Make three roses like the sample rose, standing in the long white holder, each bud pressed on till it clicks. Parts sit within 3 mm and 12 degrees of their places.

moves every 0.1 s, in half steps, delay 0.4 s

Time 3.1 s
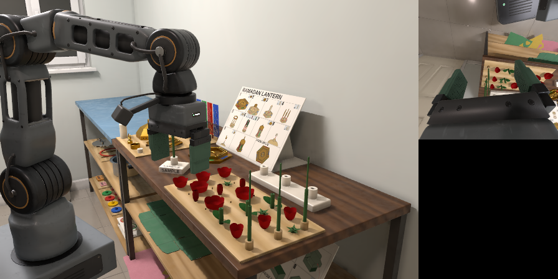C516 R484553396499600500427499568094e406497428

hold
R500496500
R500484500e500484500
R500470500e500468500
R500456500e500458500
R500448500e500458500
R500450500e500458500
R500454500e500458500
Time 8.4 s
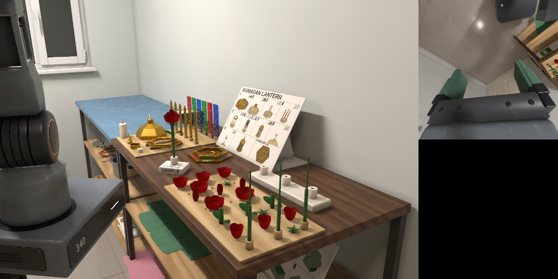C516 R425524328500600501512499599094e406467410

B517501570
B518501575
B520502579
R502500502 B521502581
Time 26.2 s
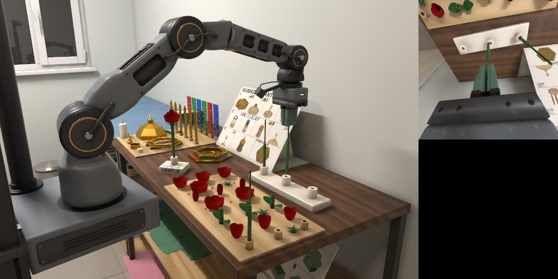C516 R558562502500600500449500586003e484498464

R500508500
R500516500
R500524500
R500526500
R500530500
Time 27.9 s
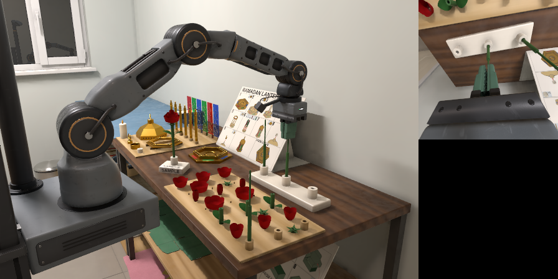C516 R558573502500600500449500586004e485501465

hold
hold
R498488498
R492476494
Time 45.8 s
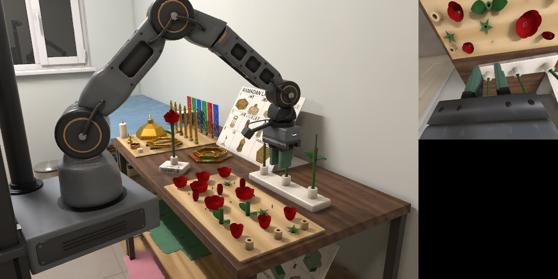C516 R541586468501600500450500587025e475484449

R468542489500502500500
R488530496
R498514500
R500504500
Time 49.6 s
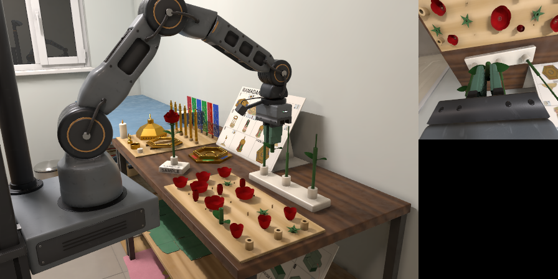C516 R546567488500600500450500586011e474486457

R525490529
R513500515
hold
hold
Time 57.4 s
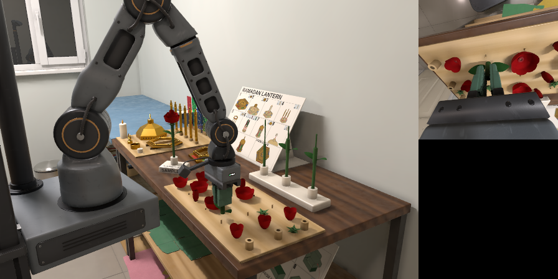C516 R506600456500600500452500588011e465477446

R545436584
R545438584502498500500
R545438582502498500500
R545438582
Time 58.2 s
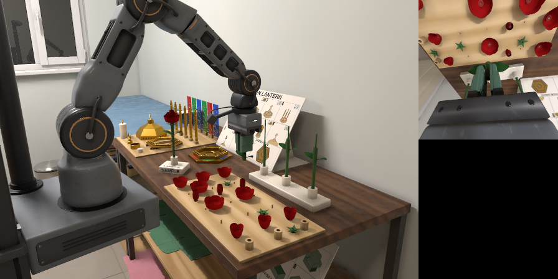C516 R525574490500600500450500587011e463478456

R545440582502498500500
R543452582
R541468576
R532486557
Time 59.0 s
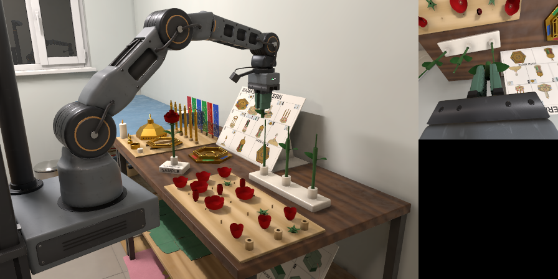C516 R543553523500600500448500586011e476495473

hold
hold
R502510500
R502518502
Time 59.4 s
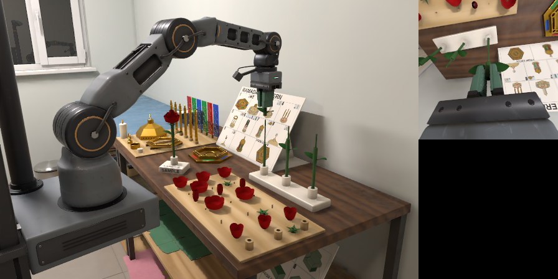C516 R544553525500600500448500585011e477497474

R502524502
R500526502
R500532500
R500538500
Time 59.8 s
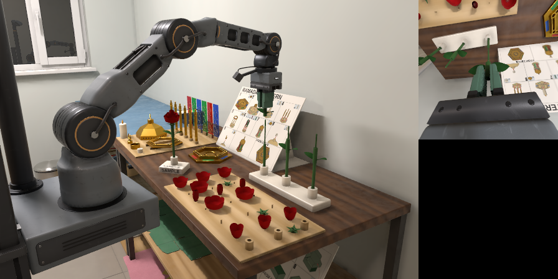C516 R544555526500600500448500585011e477498474

R500548500
R500556500
R502560500
R502558500
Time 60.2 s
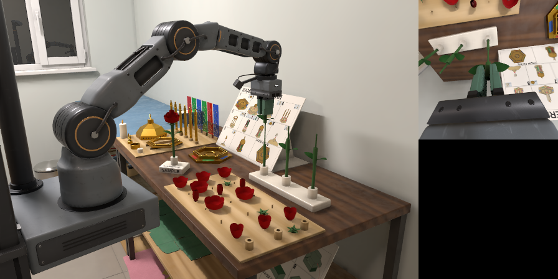C516 R544562526500600500448500585011e478499475

R500546500
R500532500
R500514500
hold
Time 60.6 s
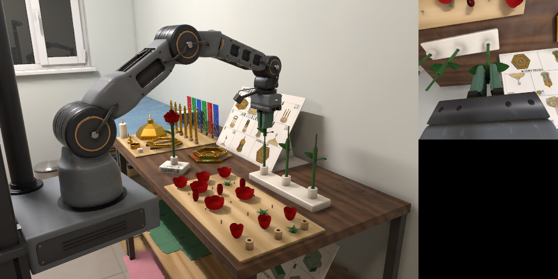C516 R544574526500600500448500585011e480502476

hold
R500500500500500500511
hold
hold
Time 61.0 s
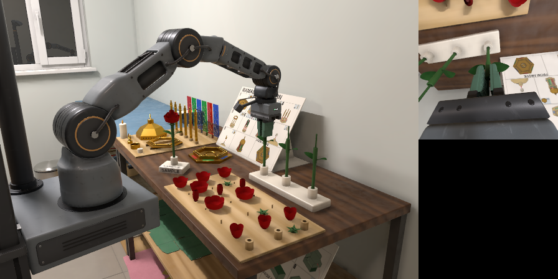C516 R544578526500600500448500585011e480503477

hold
hold
hold
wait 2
R500488500
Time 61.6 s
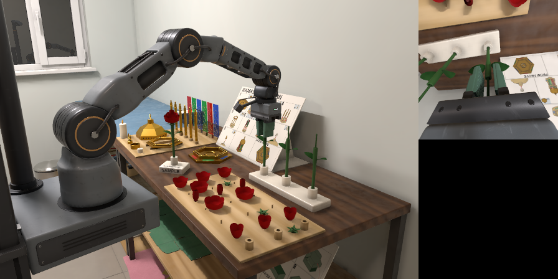C516 R544578526500600500448500585022e480503477

R498474500
R488464496500504500500
R476466489500510500500
R463484485500512500500
R457506482500514500500
R461524484500518500500
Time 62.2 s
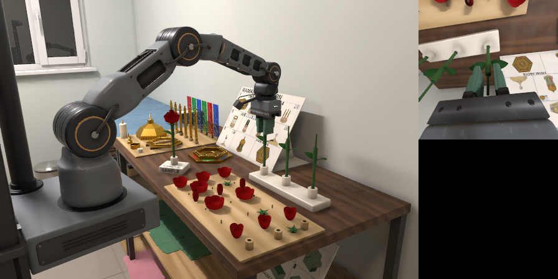C516 R544574526500600500449500586022e479501476

R468532487500522500530
R463548485500528500500
R451562482500532500500
R441572478500534500500
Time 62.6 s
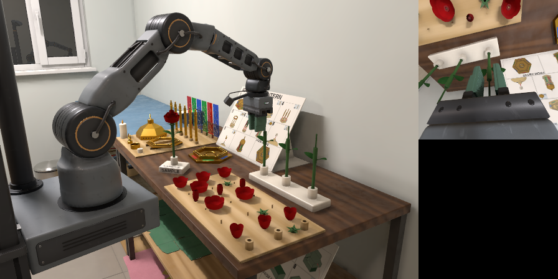C516 R535574522500600500458500591022e473493473

R441574478500534500500
R445572478500534502500
R449566478500532502500
R461548484500528500500
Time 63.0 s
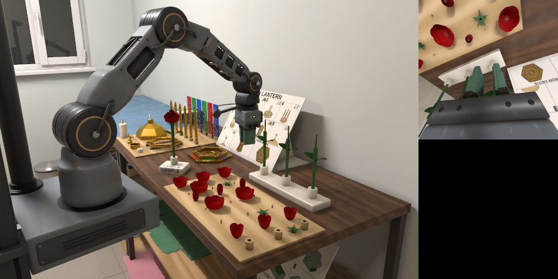C516 R525586519501600500479500598022e470490472

R472534489500522500500
R480532491502514500500
R482538493
R488538496500502500500
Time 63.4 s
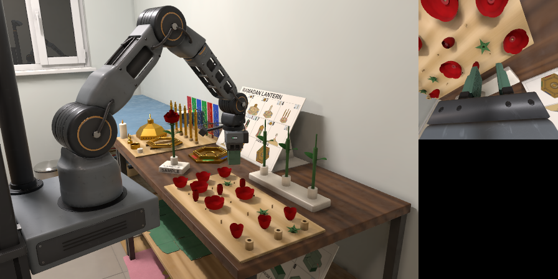C516 R515599514500600500503500600040e469490474

R494532498
R500518500
hold
hold
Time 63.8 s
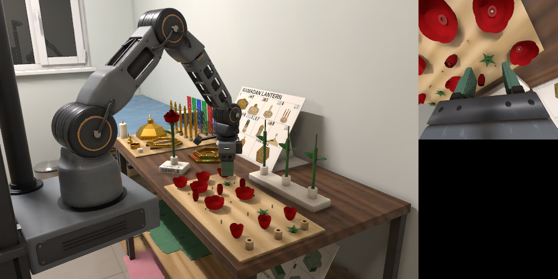C516 R511607513500600500510500600052e470492475

hold
R500512498
R500526498
R500532498
R500530500
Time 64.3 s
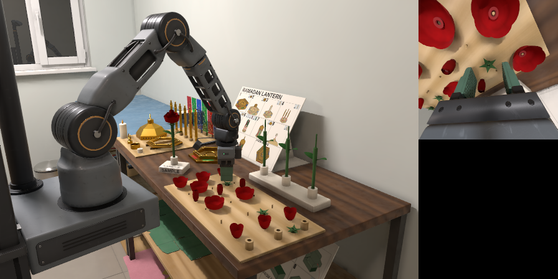C516 R511609513500600500510500600052e471494476

R500518500
R500506500
hold
R498500498500500500484
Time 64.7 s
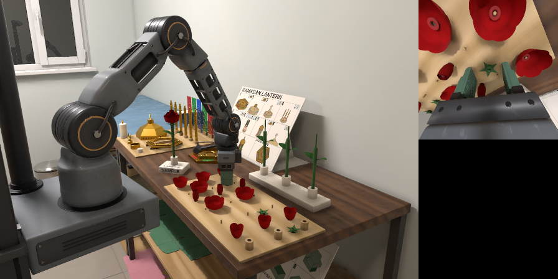C516 R511614512500600500510500600052e473497478

hold
R500500500
hold
hold
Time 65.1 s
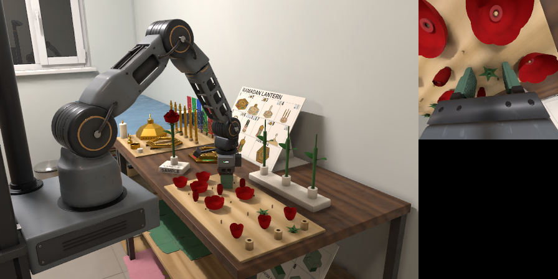C516 R511616512500600500510500600052e474498478

hold
hold
hold
R500488500500500500497
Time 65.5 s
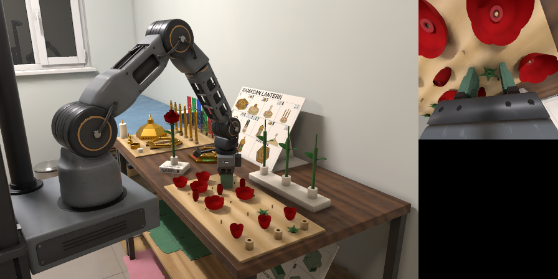C516 R511616512500600500510500600039e474498478

R502472500500498500500
R512452504500492500500
R524438509500484500500
R536420513500478500500
R543406516500474500500
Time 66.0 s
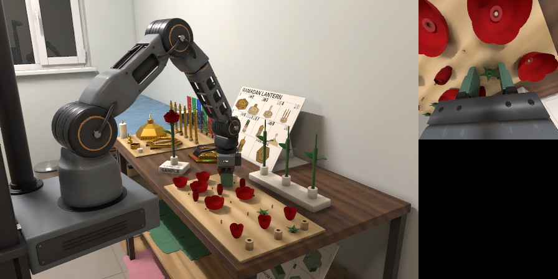C516 R511613512500600500509500600039e473496477

R545400518500470500500
R545402518500470500500
R543402518498470500500
R541406516498472500500
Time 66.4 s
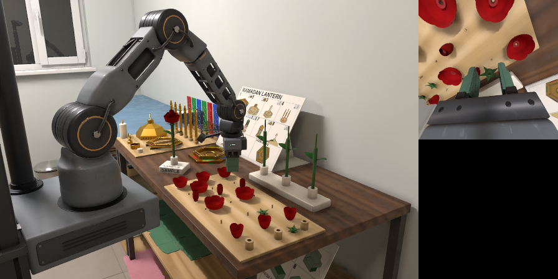C516 R518597515500600500494500600039e470490473

R536422511500474500500
R530440509500476500500
R528454511500478500500
R530460513500480500500
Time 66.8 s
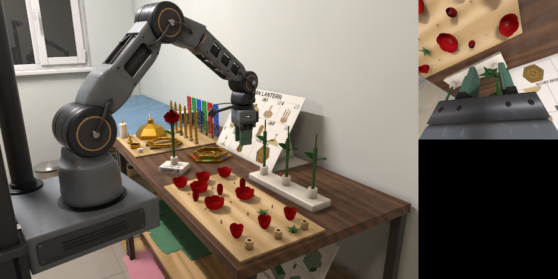C516 R527576519500600500473500596039e469488470

R545466518500482500500
R559470522500484500500
R553482520500488500500
R536494513500494500500
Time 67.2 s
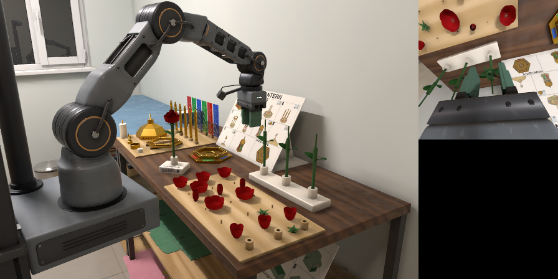C516 R534565521500600500457500590039e470489471

R516500507
hold
hold
R500498500500498498500
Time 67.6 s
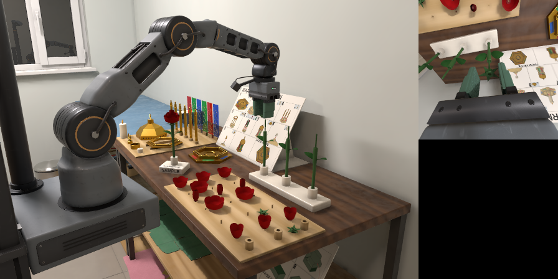C516 R544561525500600500449500586039e477498474

hold
R500500500500500500500
hold
R500510500
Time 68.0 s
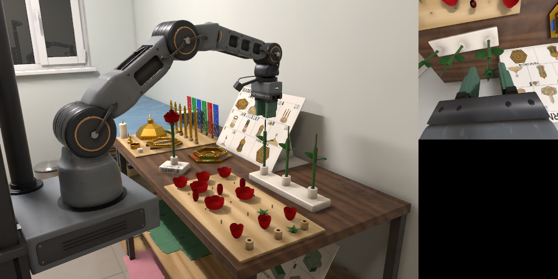C516 R545561525500600500449500586039e478498474

R500518500
R500526500
R500528500
R500534500
R500538500
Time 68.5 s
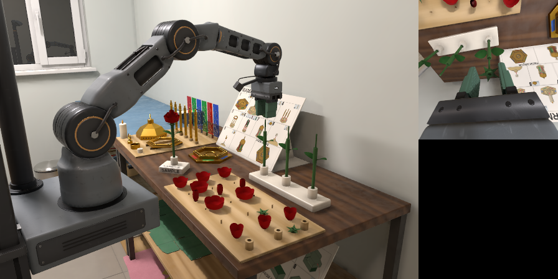C516 R545562525500600500449500586039e478499475

R500536500
R500528500
R498514500
hold
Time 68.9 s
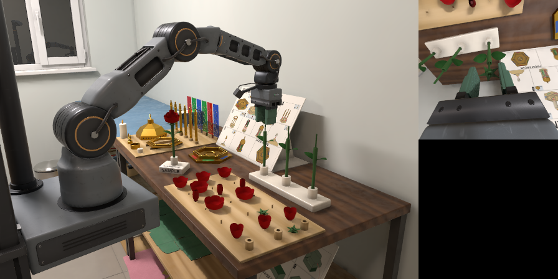C516 R545569525500600500449500586039e479500475

R500502500
hold
R500502500500500500511
hold
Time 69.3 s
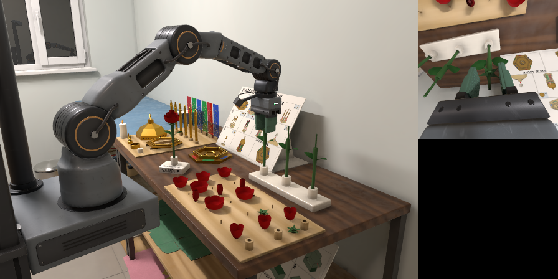C516 R544573525500600500449500586039e479501476

hold
hold
hold
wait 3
R498488498
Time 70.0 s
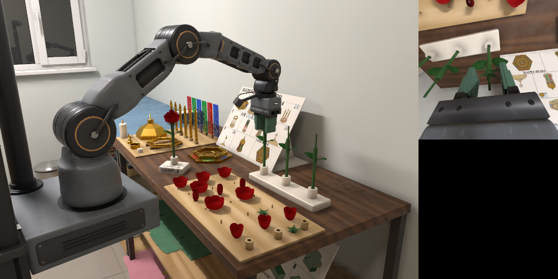C516 R544574525500600500449500586050e479501476

R494478494
R479478479500496500500
R461488462500492500503
R448502440500490500500
R449518422500490502500
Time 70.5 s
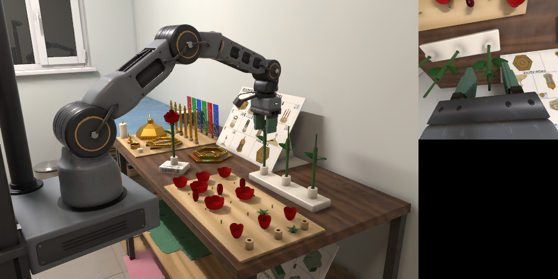C516 R544572525500600500449500586050e478500475

R467536413500488502500
R490550410498484500500
R500558410498484500500
R502560410500486500500
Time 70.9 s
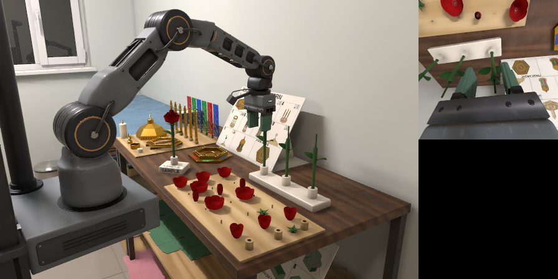C516 R535571516500600500444500583050e471488468

R502560410500486500500
R504558410498486500500
R504558410498486500500
R501558412500488500500
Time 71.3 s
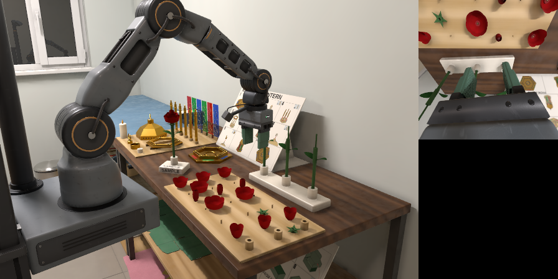C516 R533582497500600500435500576053e472485460

R501552422500490500500
R501544434498490500500
R502542448498492500500
R501540462500494500500
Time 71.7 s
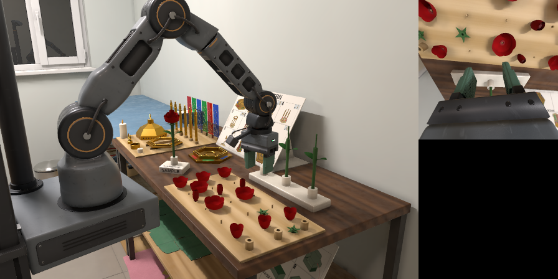C516 R533594477500600500428500569053e476486454

R501536478
R500528490
R500518498
hold
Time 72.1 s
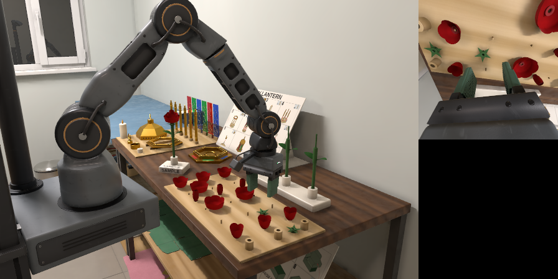C516 R533604464500600500423499564053e481490450

hold
hold
R500512500
R500526500
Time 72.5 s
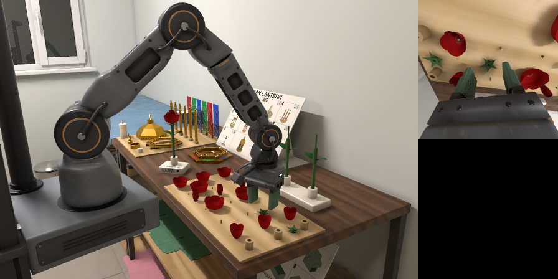C516 R533609462499600500423499564053e483492450

R502532500
R502528500
R500518500
hold
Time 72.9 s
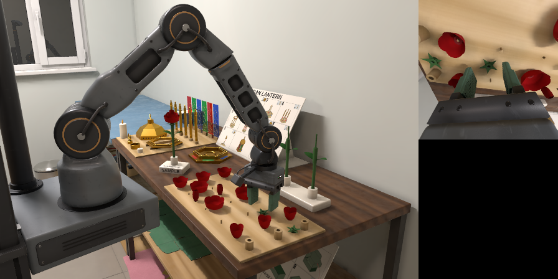C516 R533612462499600500423499564053e485493450

hold
R500500500500500500483
R500500500
hold
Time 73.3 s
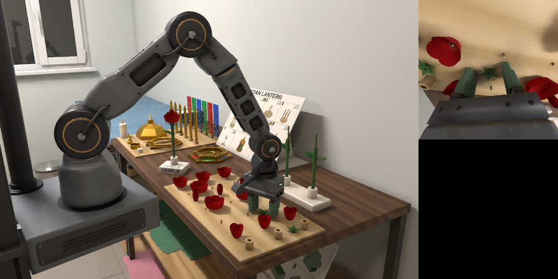C516 R533616462500600500423499564053e487496451

hold
hold
hold
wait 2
R500488500
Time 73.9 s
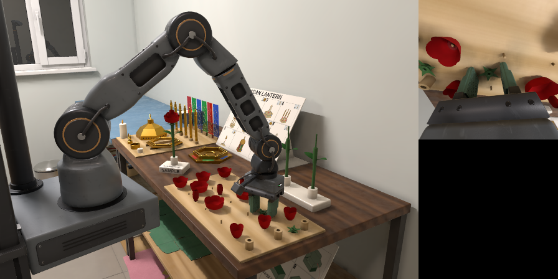C516 R533616462500600500423499564039e487496451

R500472500
R506446502
R514428507
R526424511500506500500
R535426515498512500500
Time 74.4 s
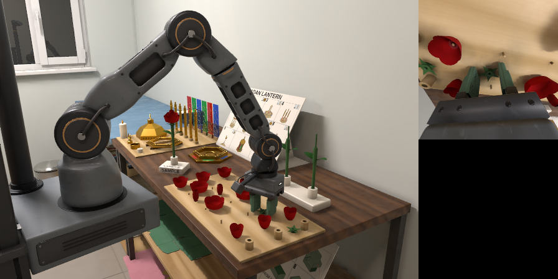C516 R533613462499600500423499564039e485494450

R547424520498514500500
R555420522500516500500
R559416524502518500500
R561414524500518500500
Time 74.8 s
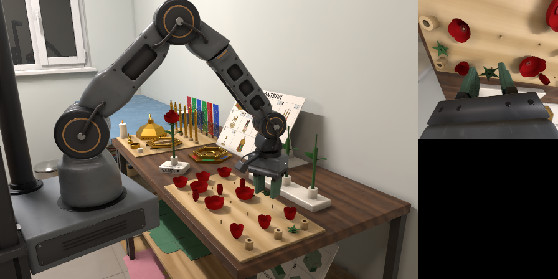C516 R538598465500600500426500567039e480488450

R561416524500516500500
R559420524500516500500
R551432522500516500500
R545444520500516500500
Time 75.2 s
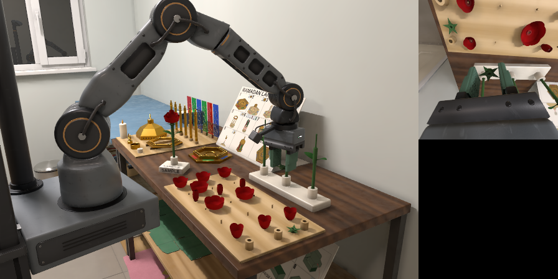C516 R551580470500600500435500576039e479488450

R551458520500514500500
R557468522500510500500
R549484520500506500500
R533496515500504498500
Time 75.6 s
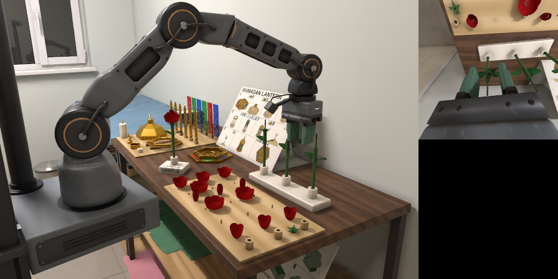C516 R562565474500600500444500583039e483492452

R516500507
R506500502
hold
hold
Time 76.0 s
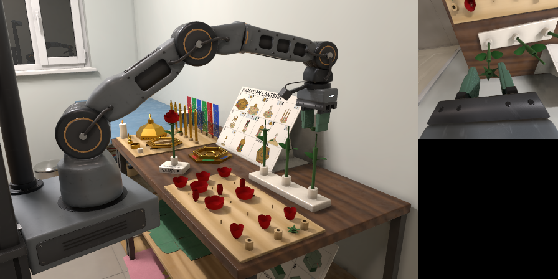C516 R572560478500600500449500586039e491502455

R500510498
R500520498
R500526498
R500530500
R500536500
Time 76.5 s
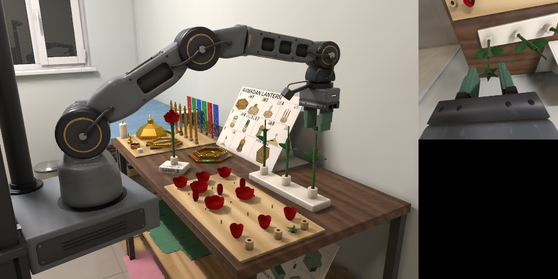C516 R573561478500600500449500586039e491503455

R500538500
R500534500
R500528500502500500500
R500516500
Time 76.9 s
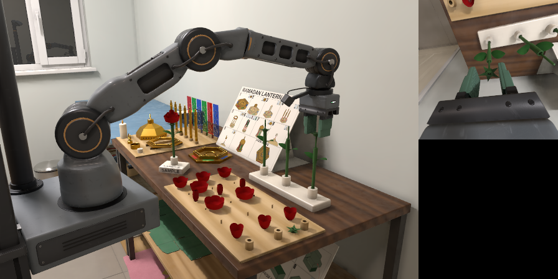C516 R572566478500600500449500586039e492504455

R500506500
hold
hold
R500500500500500500511
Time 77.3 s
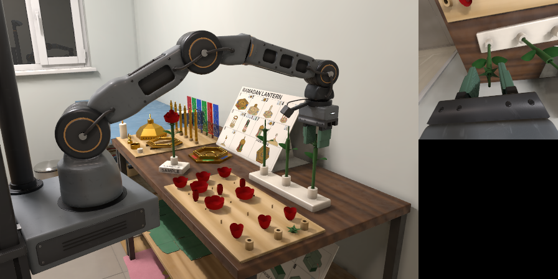C516 R572573478500600500449500586039e493506455

hold
hold
hold
hold
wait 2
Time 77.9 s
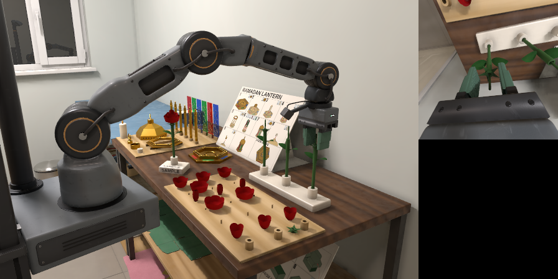C516 R572573478500600500449500586045e493506455

hold
R500488500
R498476498
R492464488500498500500
R483466473500496500500
R472488455500492500500
R464518441500490500503
